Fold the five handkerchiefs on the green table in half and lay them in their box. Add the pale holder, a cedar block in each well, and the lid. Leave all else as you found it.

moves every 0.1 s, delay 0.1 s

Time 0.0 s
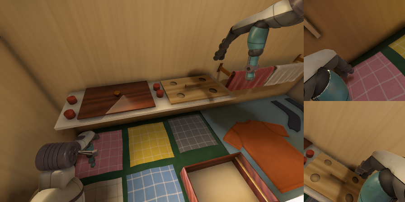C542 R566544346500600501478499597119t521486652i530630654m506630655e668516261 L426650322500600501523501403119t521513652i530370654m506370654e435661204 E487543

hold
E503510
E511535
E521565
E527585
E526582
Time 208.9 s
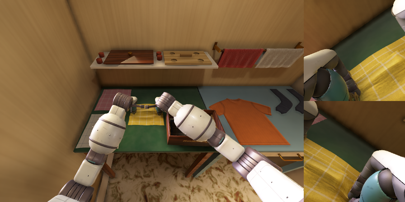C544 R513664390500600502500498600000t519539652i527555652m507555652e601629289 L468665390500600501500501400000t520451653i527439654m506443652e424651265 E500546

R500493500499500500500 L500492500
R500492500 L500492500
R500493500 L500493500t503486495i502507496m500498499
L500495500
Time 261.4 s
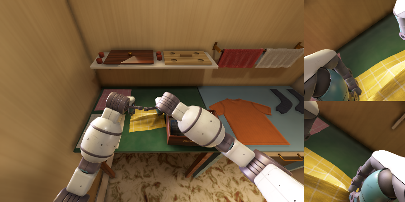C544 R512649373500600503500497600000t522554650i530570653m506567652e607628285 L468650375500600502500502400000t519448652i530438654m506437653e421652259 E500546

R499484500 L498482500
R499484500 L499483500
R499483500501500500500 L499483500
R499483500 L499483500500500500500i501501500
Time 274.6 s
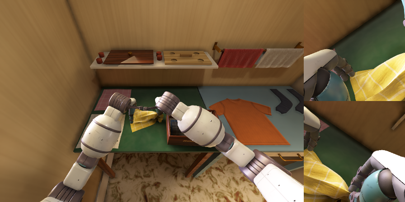C544 R512650373500600502500498600000t522554650i530570653m506567652e606628285 L468659378500600499500499400102t521503653i529381654m505381655e415650261 E500546

R500500500 L506503483508500500500
L505507485508500500500
L504510489506500500500
L503512493504500500500
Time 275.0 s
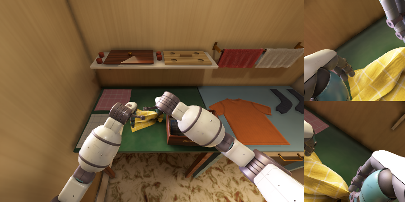C544 R512650373500600502500498600000t522554650i530570653m506567652e606628285 L470660372500599511500511401102t521503653i529381654m505381655e413653250 E500546

L502512498
L500510500
L500505501
hold
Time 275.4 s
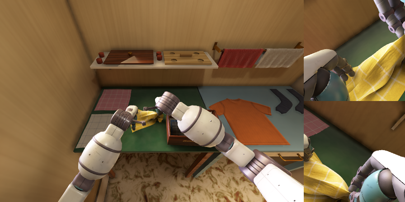C544 R512650373500600502500498600000t522554650i530570653m506567652e606628285 L471664370500599515500515401102t521504653i529381654m505381655e413654245 E500546

Lt500499500
hold
L500502500501500500500
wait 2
L500502500502500500500
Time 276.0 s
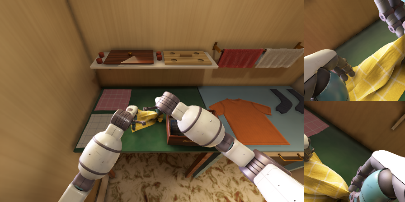C544 R512650374500600502500498600000t522554650i530570653m506567652e606628286 L471664370500599514500514401102t521504653i529381654m505381655e413654245 E500546

L499501499503500500500
L499500499505500500500
L499500498506500500500t501499500
L499500498505500500500
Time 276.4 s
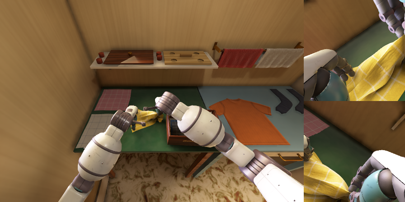C544 R512650374500600502500498600000t522554650i530570653m506567652e606628285 L471664370500599517500517401102t521504653i529381654m505381655e413654243 E500546

L499501497t500498500
L498502497
L497502496
L497502494
